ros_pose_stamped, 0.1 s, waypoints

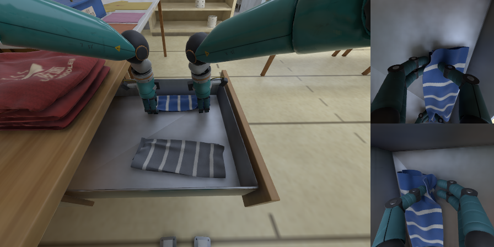R 563 -74 677, 16 -16 -97, -99 -5 -16, 20, tips 0 -20 144, 12 17 146, -12 17 146. L 553 126 678, 13 0 -99, 99 1 13, 19, tips 0 19 145, 12 -15 146, -12 -17 146. Base. Head 0 52. Camera 183 0 1038, 62 0 -79, 0 -100 0
right_pose: {position: {x: 0.5628, y: -0.0736, z: 0.6773}, orientation: {x: -0.714, y: 0.691, z: -0.114, w: 0.001}}
right_gripper: {position: 0.0196}
right_thumb: {thumb_x: 0.0000, thumb_y: -0.0197, thumb_z: 0.1444}
right_index: {index_x: 0.0115, index_y: 0.0174, index_z: 0.1463}
right_middle: {middle_x: -0.0115, middle_y: 0.0166, middle_z: 0.1457}
left_pose: {position: {x: 0.5529, y: 0.1259, z: 0.6779}, orientation: {x: 0.701, y: 0.710, z: 0.044, w: 0.047}}
left_gripper: {position: 0.0186}
left_thumb: {thumb_x: 0.0000, thumb_y: 0.0195, thumb_z: 0.1446}
left_index: {index_x: 0.0115, index_y: -0.0155, index_z: 0.1460}
left_middle: {middle_x: -0.0115, middle_y: -0.0169, middle_z: 0.1459}
base: {forward: 0.0000, left: 0.0000, turn_left: 0.000}
head: {pan: -0.001, tilt: 0.906}

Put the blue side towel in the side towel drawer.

right_pose: {position: {x: 0.5588, y: -0.0736, z: 0.6773}, orientation: {x: -0.711, y: 0.694, z: -0.114, w: 0.003}}
right_gripper: {position: 0.0430}
right_thumb: {thumb_x: 0.0000, thumb_y: -0.0303, thumb_z: 0.1454}
right_index: {index_x: 0.0115, index_y: 0.0285, index_z: 0.1470}
right_middle: {middle_x: -0.0115, middle_y: 0.0293, middle_z: 0.1466}
left_pose: {position: {x: 0.5509, y: 0.1259, z: 0.6779}, orientation: {x: 0.700, y: 0.711, z: 0.046, w: 0.049}}
left_gripper: {position: 0.0433}
left_thumb: {thumb_x: 0.0000, thumb_y: 0.0312, thumb_z: 0.1451}
left_index: {index_x: 0.0115, index_y: -0.0290, index_z: 0.1465}
left_middle: {middle_x: -0.0115, middle_y: -0.0301, middle_z: 0.1465}
base: {forward: 0.0001, left: -0.0001, turn_left: -0.001}
head: {pan: -0.001, tilt: 0.905}
